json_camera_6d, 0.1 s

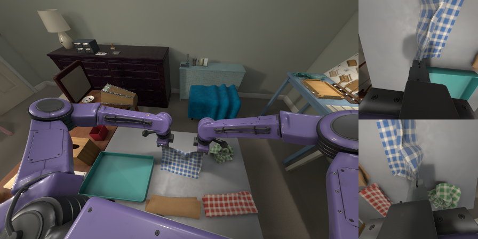R 114 174 642, 0 66 75, 17 -74 65, 2. L -73 151 663, 1 66 75, -17 74 -65, 2. Base. Camera 730, 0 -66 -75
{"right": {"position": [0.114, 0.174, 0.642], "rotation": [-0.985, -0.130, 0.109, 0.170, -0.739, 0.652], "gripper": 0.002}, "left": {"position": [-0.073, 0.151, 0.663], "rotation": [0.985, 0.125, -0.119, -0.172, 0.740, -0.651], "gripper": 0.002}, "base": [0.000, 0.000, 0.000]}

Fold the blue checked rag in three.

{"right": {"position": [0.111, 0.163, 0.608], "rotation": [-0.988, -0.111, 0.108, 0.155, -0.734, 0.661], "gripper": 0.000}, "left": {"position": [-0.077, 0.140, 0.629], "rotation": [0.987, 0.114, -0.110, -0.158, 0.735, -0.659], "gripper": 0.000}, "base": [0.000, 0.000, 0.000]}
